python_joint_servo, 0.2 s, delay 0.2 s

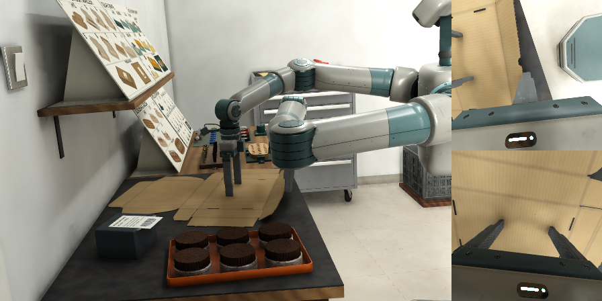R joints 101 9 -113 68 108 -75 55, 713 -29 15, 1 0 -100, -1 -100 0, 119. L joints 86 30 -84 120 82 -86 1, 521 46 36, 12 -17 -98, -99 -2 -12, 0. Torso joints 528. Base. Camera 333 1547 519, 24 -94 -23, -97 -23 -8
right.servo_j([1.760, 0.158, -1.971, 1.185, 1.884, -1.302, 0.955])
right.gripper.move(0.119)
left.servo_j([1.502, 0.520, -1.467, 2.097, 1.432, -1.493, 0.011])
left.gripper.move(0.000)
torso.move(0.528)
base.move(0.000, 0.000, 0.000)

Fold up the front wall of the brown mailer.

right.servo_j([1.737, 0.154, -1.980, 1.180, 1.879, -1.292, 0.948])
right.gripper.move(0.120)
left.servo_j([1.426, 0.657, -1.377, 2.127, 1.281, -1.283, -0.026])
torso.move(0.527)
